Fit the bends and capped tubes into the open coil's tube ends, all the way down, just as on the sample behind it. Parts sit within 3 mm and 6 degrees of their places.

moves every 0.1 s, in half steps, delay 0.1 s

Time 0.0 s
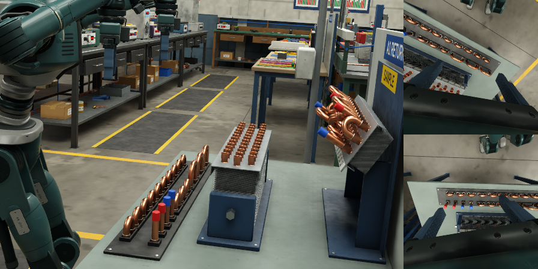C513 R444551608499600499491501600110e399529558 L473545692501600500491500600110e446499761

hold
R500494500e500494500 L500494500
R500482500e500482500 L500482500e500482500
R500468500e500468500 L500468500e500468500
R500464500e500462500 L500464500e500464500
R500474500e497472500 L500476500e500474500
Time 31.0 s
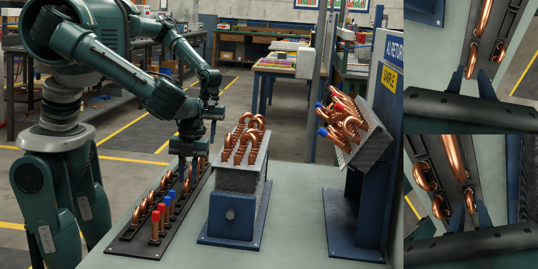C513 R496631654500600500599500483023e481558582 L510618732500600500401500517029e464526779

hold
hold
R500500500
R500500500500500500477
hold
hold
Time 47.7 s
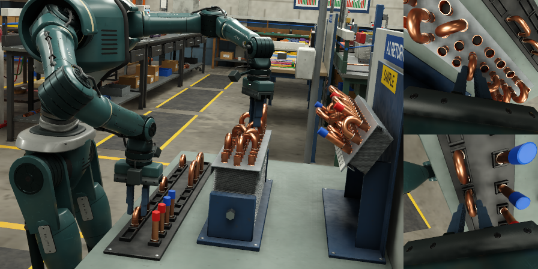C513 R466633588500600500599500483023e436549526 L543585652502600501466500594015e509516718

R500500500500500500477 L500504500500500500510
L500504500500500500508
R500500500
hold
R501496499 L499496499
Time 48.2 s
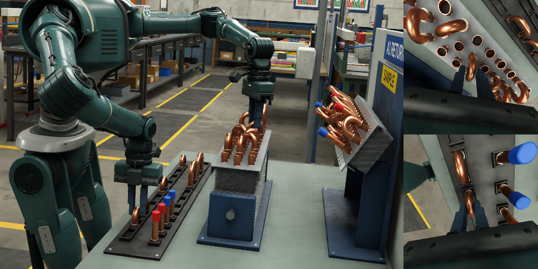C513 R466633588500600500599500483015e436549526 L543585652502600501466500594023e509516718

R503480500 L494482500
R506460500500502500500 L484470501500498500500
R514430500500512500500 L455472505500486500500
R527408499500524500500 L425488506500474500506
R540400500500532500500e517462494 L412510508500466500500
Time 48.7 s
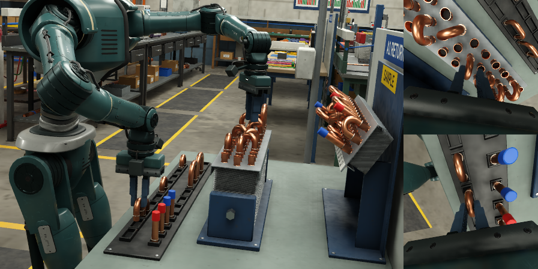C513 R468625588500600500598500480015e435546525 L538581652502600501462500592023e509513720

R550404499500538500500e524464499 L415528508500462500500
R559410498500540500500e530470504 L419540509501462501500
R565416498501540501500e534476509 L419546506500462503500
R571420498501540501500e541478513 L421550508499460501500
R576424498500538500500e545474514 L425552506500460500500
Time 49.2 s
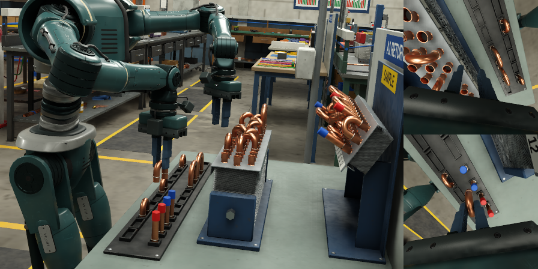C513 R481600588500600500586500449015e442538525 L516588654501600501434500575029e508514726

R582428498500538500500e551474520 L425556506500460500500
R585434498500540500500e552478524 L428558507499460501500
R588440498500540500500 L431560507499460501500
R592446496500540500500 L432560505500460500500
R598454497500538500500 L436564504500462500500
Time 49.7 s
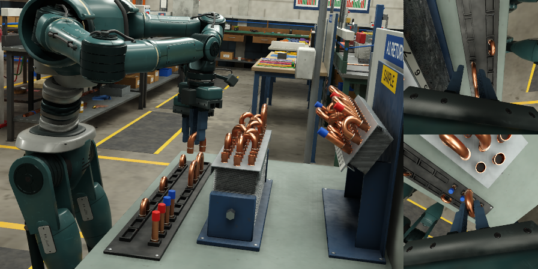C513 R503582587499600500562501421015e455532530 L496603656501600500412500547029e508521725

R598466497499538499500 L441568505499462501500
R591494498499530499500 L449570505499468501500
R579518498499520499500 L456568504500476500500
R552532496501510499500 L470554501
R523532497500504497500 L487536501500496500500
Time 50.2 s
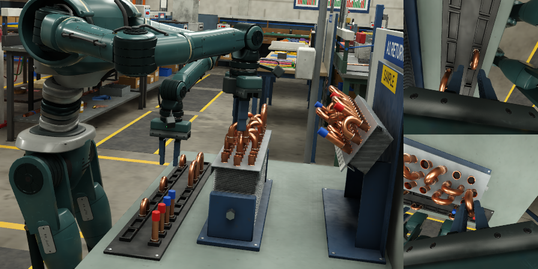C513 R527576586499600500536501407015e468529541 L481621657500600500402500519029e508536721

R504522499 L497518500
hold
hold
hold
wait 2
R500506500501500501500 L500510500e500500494
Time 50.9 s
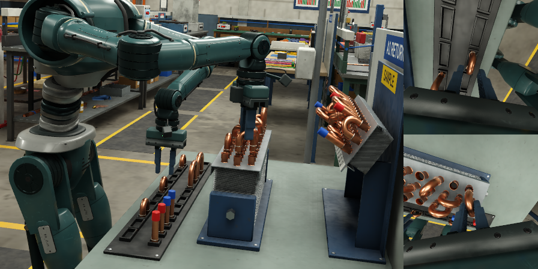C513 R530580586500600500534500406015e469531542 L480626657500600500401500517029e507540720

R500514500503500503500 L500522500
R500522500 L499528499
R500526500 L499528501500500500494
R500524500 L500522500
R500520500 L500516500
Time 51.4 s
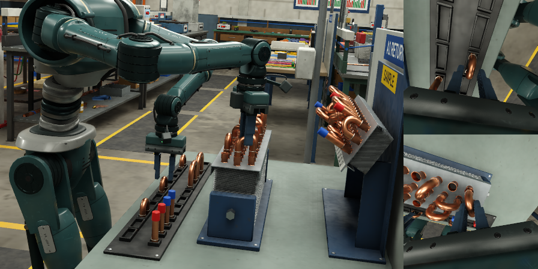C513 R530585586499600501534502406015e469533543 L480631657500600500401500517026e507542719

R500512500
hold
hold
R500506500500500500510 L501500499500500500477
R500506500500500500508
hold
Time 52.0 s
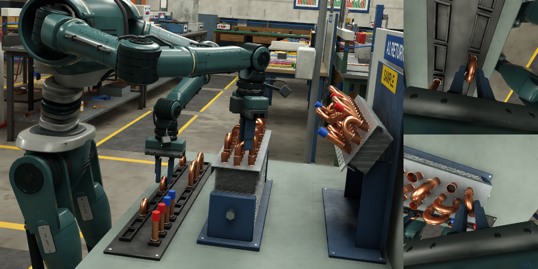C513 R530587586499600501534502406015e469534543 L479633657500600500401500517023e506544718

hold
hold
hold
R496490499 L501490501
R489474497 L503472500
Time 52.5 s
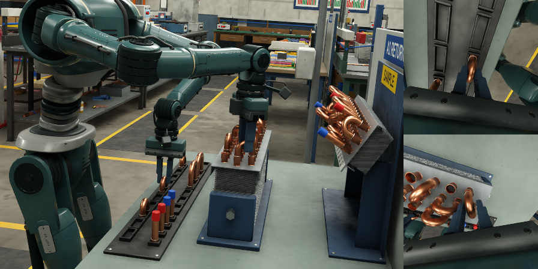C513 R530588586499600501534502406023e469534543 L480633657500600500401500517015e506544718

R473470493501492499500 L509446497500494500500
R449478488500478500500 L520420494500482500500
R432492485500468500509 L533406493500472500500e507442516
R428506484500464500500 L541402490500464500500e506438514
R429518485500462500500 L547406488501462501500
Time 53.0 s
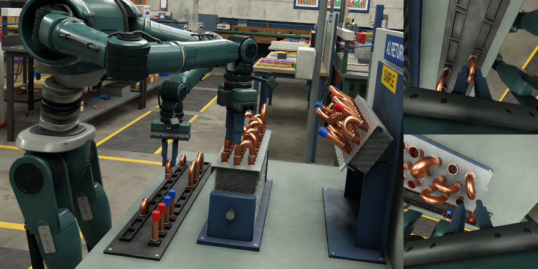C513 R520582584499600501547501412024e463532536 L484617656500600499400500506015e508534722

R432526485500462500500 L551412486501462501500
R435530485499464501500 L557414486500460500500
R438534485499464501500 L560418486501460499500
R439538487500462500500 L567420485501462499500
R442542487500462500500 L568424484500462500500
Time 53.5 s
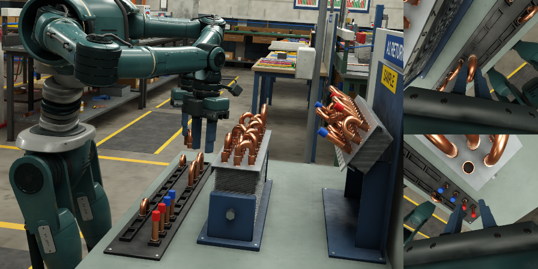C513 R502589580499600500574501433032e449534527 L498593653500600500405500469015e508521725

R445548487500462500500 L572426482499460499500
R449550488499464499500 L574432481500462500500
R453556490499464499500 L581440479501462499500
R459560490500462500500 L588454478501462499500
R466562491500466500500 L584484479499466499500e505490465
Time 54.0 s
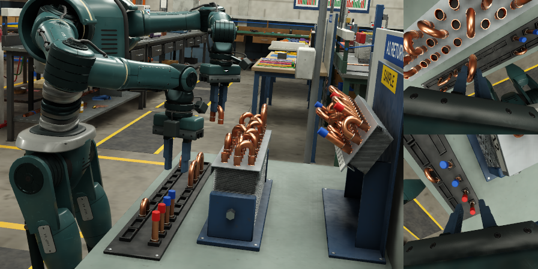C513 R488602577500600500592500462032e437537523 L517574648500600500422500438015e508513722

R475566494500472500500 L569524482499474499500
R483560497500480500500 L548546489500482497500
R492544497 L523546495
R497526500 L507530499
hold
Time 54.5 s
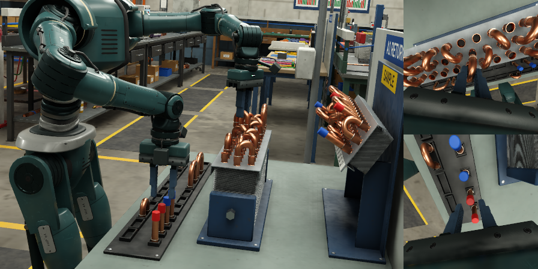C513 R482617575500600500599500483032e433540522 L533579644501600500436501423015e509515715

R500502500
hold
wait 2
R500510503 L500506500
R500522503 L501512499
R499528501 L501520499
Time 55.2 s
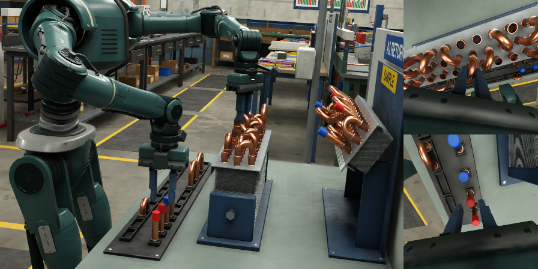C513 R482619575500600500598500483032e434541523 L533580644501600500436501423015e510516715

R499528499500498500494e506504503 L500524500
R500522500 L499524499499500501500
R503514500 L500520500
R500508500 L500514500
hold
